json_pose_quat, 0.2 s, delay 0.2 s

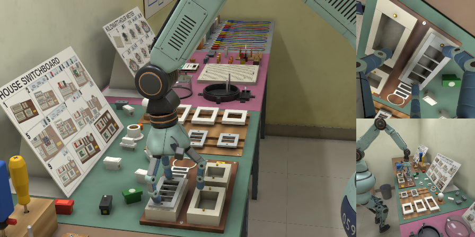R 392 -215 61, -11 5 -99, 90 -42 -12, 100, tips 0 -55 146, 52 29 146, -52 29 147. Base. Camera 571 689 611, -19 -90 -39, -98 22 -3
{"arm": {"position": [0.392, -0.215, 0.061], "rotation": [0.051, -0.843, -0.534, 0.035], "gripper": 0.100, "thumb": [0.000, -0.055, 0.146], "index": [0.052, 0.029, 0.146], "middle": [-0.052, 0.029, 0.147]}, "base": [0.000, 0.000, 0.000]}

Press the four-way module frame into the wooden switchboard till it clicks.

{"arm": {"position": [0.391, -0.215, 0.044], "rotation": [0.053, -0.843, -0.534, 0.036], "index": [0.050, 0.032, 0.147], "middle": [-0.051, 0.031, 0.147]}}
